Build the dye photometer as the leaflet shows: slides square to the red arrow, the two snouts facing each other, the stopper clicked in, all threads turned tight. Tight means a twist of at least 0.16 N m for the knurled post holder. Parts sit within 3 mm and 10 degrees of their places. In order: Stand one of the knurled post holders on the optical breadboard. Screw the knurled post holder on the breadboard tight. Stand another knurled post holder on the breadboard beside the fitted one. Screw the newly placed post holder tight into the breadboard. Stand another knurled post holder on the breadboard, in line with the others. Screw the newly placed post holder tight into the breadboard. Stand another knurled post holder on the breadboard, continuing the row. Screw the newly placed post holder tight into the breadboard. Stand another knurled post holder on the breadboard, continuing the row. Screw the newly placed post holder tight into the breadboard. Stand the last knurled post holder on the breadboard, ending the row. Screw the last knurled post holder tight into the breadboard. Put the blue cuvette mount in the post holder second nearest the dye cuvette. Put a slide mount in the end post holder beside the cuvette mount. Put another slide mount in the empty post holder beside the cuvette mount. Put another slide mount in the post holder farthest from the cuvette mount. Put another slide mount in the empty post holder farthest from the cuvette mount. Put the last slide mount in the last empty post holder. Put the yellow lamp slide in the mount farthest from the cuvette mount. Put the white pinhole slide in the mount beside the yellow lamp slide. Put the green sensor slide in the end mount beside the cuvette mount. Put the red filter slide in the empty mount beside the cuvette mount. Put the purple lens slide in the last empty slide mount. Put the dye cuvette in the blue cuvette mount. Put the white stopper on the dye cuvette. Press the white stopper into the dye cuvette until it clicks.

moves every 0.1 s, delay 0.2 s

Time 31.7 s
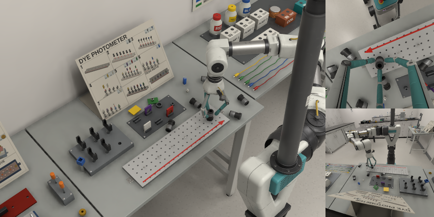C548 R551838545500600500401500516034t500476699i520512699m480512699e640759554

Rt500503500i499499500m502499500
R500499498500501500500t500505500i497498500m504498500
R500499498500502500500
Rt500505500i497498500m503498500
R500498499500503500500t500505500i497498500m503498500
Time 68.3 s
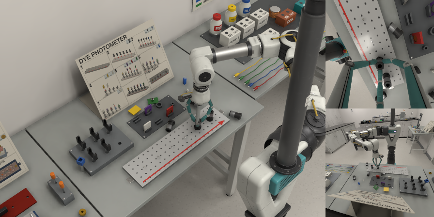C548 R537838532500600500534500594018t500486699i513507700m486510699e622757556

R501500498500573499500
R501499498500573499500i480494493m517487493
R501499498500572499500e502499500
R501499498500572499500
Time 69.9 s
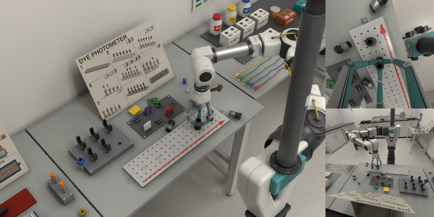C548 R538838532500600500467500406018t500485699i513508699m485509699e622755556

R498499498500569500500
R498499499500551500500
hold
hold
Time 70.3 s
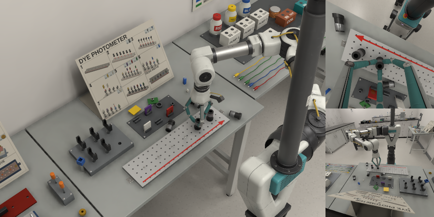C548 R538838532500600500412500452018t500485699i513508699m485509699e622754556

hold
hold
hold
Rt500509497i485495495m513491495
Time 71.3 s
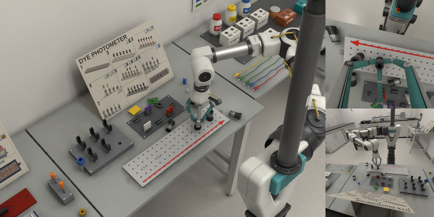C548 R538838532500600499410500456023t500483699i515509700m484509699e622755556

R500499499500427500500t500494500i505503500m496502500
R500499499500425500500t500496500m499501500
R500499499500424500500e501502500
R500499498500424501500m500500501
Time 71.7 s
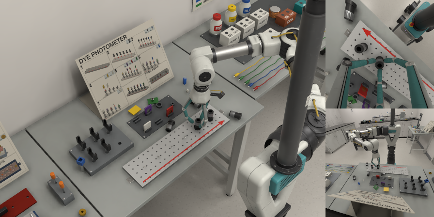C548 R537838532500600499458500409034t500477699i520512700m479512699e622755556

R500499498500423501500
R500499498500423501500
R500499499500423500500e501501500
R500499499500424500500
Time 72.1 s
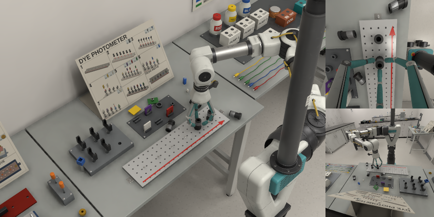C548 R537838532500600499538499408035t500476699i520512700m479512700e622756556

R500498499500424500500
R500499498500424500500
R500499499500423501500
R500499499500423501500e503502500
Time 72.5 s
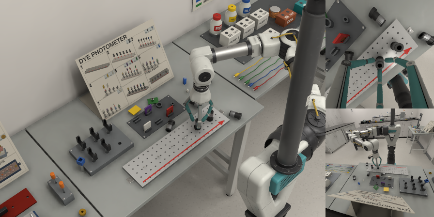C548 R538838532500600500594499466035t500476699i520512700m479512700e622756556

R500499499500423501500
R500499499500424500500
R500499498500424500500
R500499498500424500500e501501500
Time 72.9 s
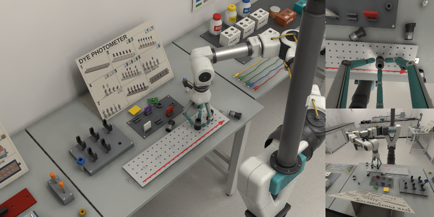C548 R537838532500600500588500547035t500476699i520512700m479512700e622757556

R500499498500423500500
R500498499500423500500
R500499499500423500500
R500499499500424500500
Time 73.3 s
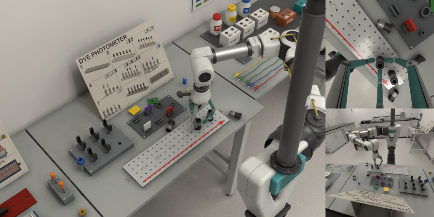C548 R538838532500600500525500597035t500476699i520512700m479512700e622757556

R500499499499424500500e503502500
R500498498499424500500
R500499498499423500500
R500499499500423500500
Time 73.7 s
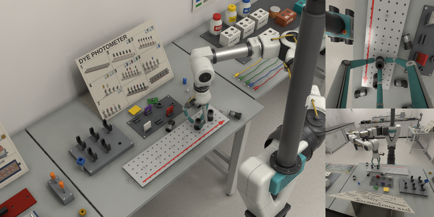C548 R538838532500600500446500584035t500476699i520512700m479512700e622758556

R500499499500427500500e501501500
R500499499500447500500
R500498498500469500500
hold
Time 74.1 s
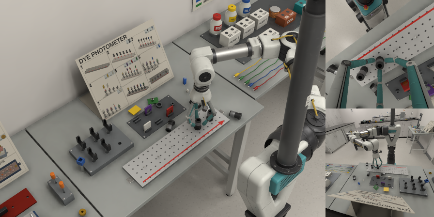C548 R538838532500600500402500518035t500476699i520512700m479512700e623758556

hold
R500499499
hold
Rt500503500i497498500m503498500
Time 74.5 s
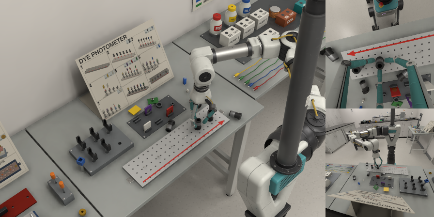C548 R538838532500600500400500500035t500476699i520512700m479512700e623758556

Rt500505500i495497500m505497500
R499499499500501500500t500505500m505497500
Rt500505500i495497500m505497500
R500499498500502500500t500505500i495497500m505497500
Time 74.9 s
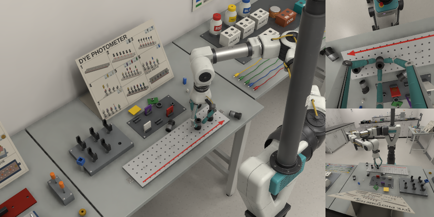C548 R538838532500600500400500500025t500481699i516509700m484510700e623758556

R500499498500503500500t500501500i499499499m501499499
R500499498500507500500t500505498i493496497m508496497
R500499498500526500500t500510496i487492494m515492494
R500499498500547500500t500514495i482490493m519489492
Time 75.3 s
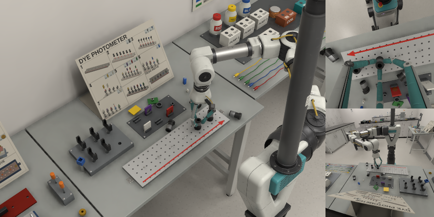C548 R538838532500600500400500503021t500483700i514508700m485509700e623758556

R500498498501565500500e502499500
R500498498501573500500
R499498498501576500500t500512496i482490493m517489493
R499498498500576500500e503498500
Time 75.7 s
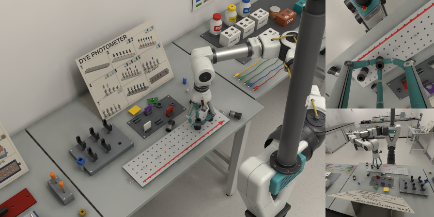C548 R538838532500600500418500558019t500484699i514508699m486508699e623758556

R499498498500577500500
R499498499500577500500
R499498499501577500500
R500498499501577500500e503499500
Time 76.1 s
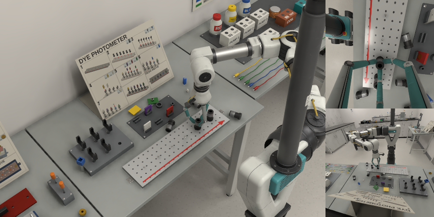C548 R538838532500600500488500599019t500484699i514508699m486508699e622758556

R500498498501577500500
R500498499500577500500
R500498499500577500500i481491493e503499500
R500498499500577500500
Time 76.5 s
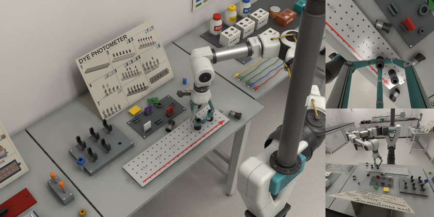C548 R538838532500600500565500576019t500484699i514508699m486508699e622757556

R500498499500577500500e501495499
R500498498500577499500
R500498498500577499500
R500498498501577499500
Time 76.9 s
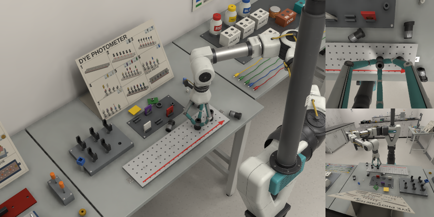C548 R537838532500600500600500503019t500484699i514508699m486508699e622756556

R500498499501577500500
R500498498501577500500e502498500
R500498498500577500500
R500498498500577500500
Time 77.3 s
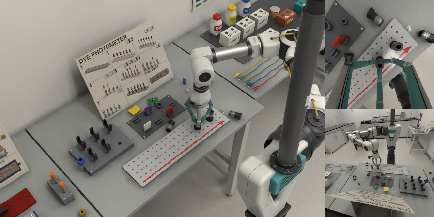C548 R537838532500600500569500428019t500484699i514508699m486508699e622756556

R500498498500577500500
R500498498500577500500e503498500
R500498498500577499500
R500498498500577499500
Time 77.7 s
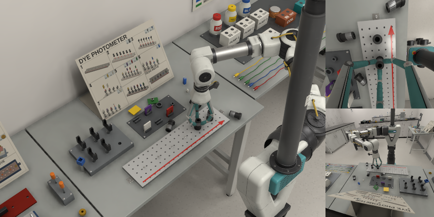C548 R537838532500600500493500400019t500484699i514508699m486508699e623756556

R500498498500577499500e502497500
R500498498500573500500
R500497498500554500500
hold
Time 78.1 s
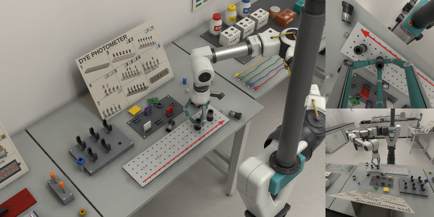C548 R537839532500600500421500438019t500484699i513508699m486507699e622754556

Ri482492493m518491493
hold
hold
hold
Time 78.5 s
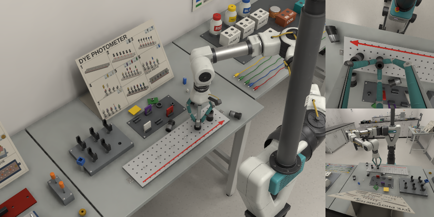C548 R538838532500600499408500461019t500484699i513508699m486508699e622754556

R500498498501499500500t500510497i486494495m514493495
R500498498501498500500t500503499i495498499m505498499
R500498498501495500500t500499500i501500500m499500500
R500498498500490500500t500499500i501501500m499500500
R500498499500471500500t500498500i502501500m499501500
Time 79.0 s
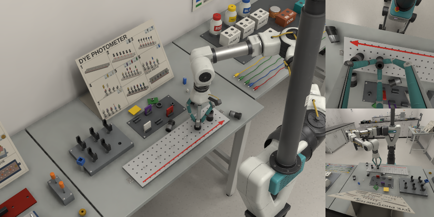C548 R538838532500600500408500461021t500483699i514508700m485508700e622754556

R500498499500451500500t500498500m499501500e503503500
R500499499500435500500t500496500i505502500m496503499
R500499499500428500500i504502500e502502500
R500499499500425500500i503502500
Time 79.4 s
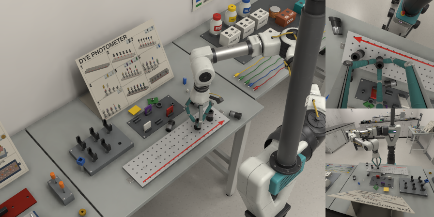C548 R538838532500600500426500433026t500480699i516509700m483509700e622755556

R500499499500424500500t500499500
R499499498500423500500e501501500
R500499498500423500500
R500499498500423500500
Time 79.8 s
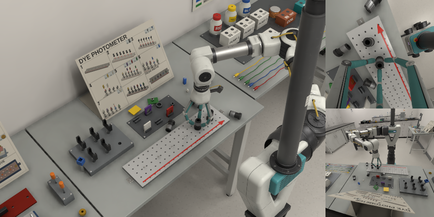C548 R538838532500600500498500400033t500477699i520512700m479511699e622755556

R500499499500424500500
R500499499500424500500
R500499499500424500500e501502500
R500498499500423500500
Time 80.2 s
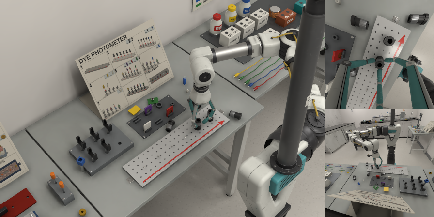C548 R538838532500600500572500431033t500477699i520512700m479511699e622756556

R500499499500423500500
R500498499500423500500
R500499499499424500500e502502500
R500499498499424500500
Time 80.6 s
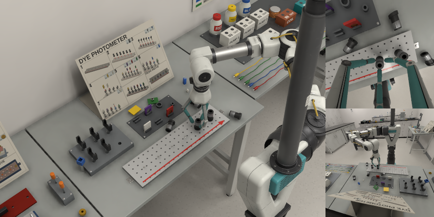C548 R538838532500600500600500507033t500477699i520512700m479511699e622757556

R500499498499424500500
R500499498500423501500
R500499499500423501500e504503500
R500499499500423501500
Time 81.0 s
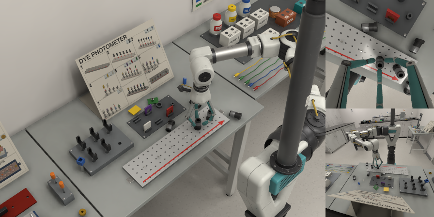C548 R538838532501600500562500578033t500477699i520512700m479511699e622757556

R499498499500424500500
R499498499500424500500e502501500
R500499499500424500500
R500499498500423500500
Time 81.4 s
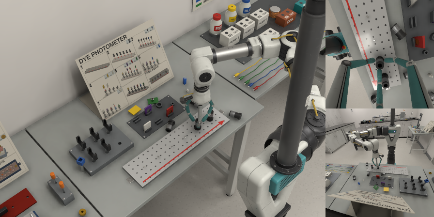C548 R538838532500600500484500599033t500477699i520512700m479511699e623758556

R500499498500423500500e502502500
R500499498500423500500
R500499499500428500500
R500499499500447500500
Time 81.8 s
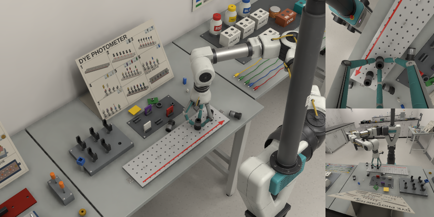C548 R537838532500600500416500554033t500477699i520512700m479511699e623758556

R500499499500469500500
hold
hold
hold
